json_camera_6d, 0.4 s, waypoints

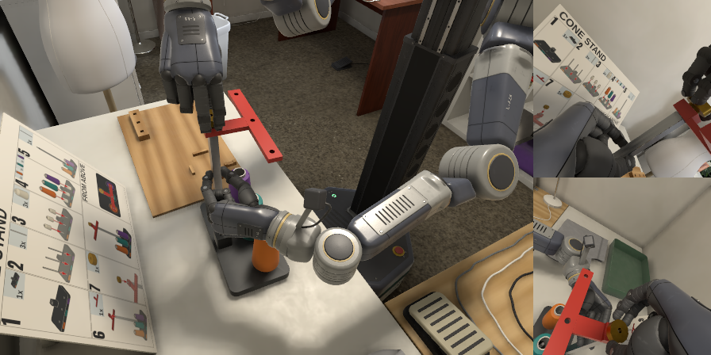R -82 -91 514, -3 69 72, 16 72 -68, 26, tips 16 25 124, 24 66 125, 6 66 125, -9 40 66, -21 39 59. L -84 -4 599, -39 -67 63, 92 -27 29, 1, tips 16 -36 124, 16 -58 125, 7 -45 63, -10 -43 56, -22 -42 51. Base. Camera 663, 3 -69 -72
{"right": {"position": [-0.082, -0.091, 0.514], "rotation": [0.986, -0.098, 0.136, 0.165, 0.717, -0.677], "gripper": 0.026, "thumb": [0.016, 0.025, 0.124], "index": [0.024, 0.066, 0.125], "middle": [0.006, 0.066, 0.125], "ring": [-0.009, 0.040, 0.066], "little": [-0.021, 0.039, 0.059]}, "left": {"position": [-0.084, -0.004, 0.599], "rotation": [0.026, -0.691, -0.723, 0.921, -0.265, 0.286], "gripper": 0.001, "thumb": [0.016, -0.036, 0.124], "index": [0.016, -0.058, 0.125], "middle": [0.007, -0.045, 0.063], "ring": [-0.010, -0.043, 0.056], "little": [-0.022, -0.042, 0.051]}, "base": [0.000, 0.000, 0.000]}

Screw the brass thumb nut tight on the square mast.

{"right": {"position": [-0.081, -0.091, 0.514], "rotation": [0.991, -0.073, 0.114, 0.131, 0.722, -0.680], "gripper": 0.022, "thumb": [0.015, 0.028, 0.124], "index": [0.024, 0.065, 0.125], "middle": [0.006, 0.063, 0.125], "ring": [-0.009, 0.040, 0.066], "little": [-0.021, 0.039, 0.059]}, "left": {"position": [-0.084, -0.001, 0.602], "rotation": [0.021, -0.693, -0.720, 0.921, -0.268, 0.284], "gripper": 0.000, "thumb": [0.015, -0.066, 0.111], "index": [0.022, -0.028, 0.109], "middle": [0.007, -0.045, 0.063], "ring": [-0.010, -0.042, 0.056], "little": [-0.021, -0.042, 0.051]}, "base": [0.000, 0.000, 0.000]}
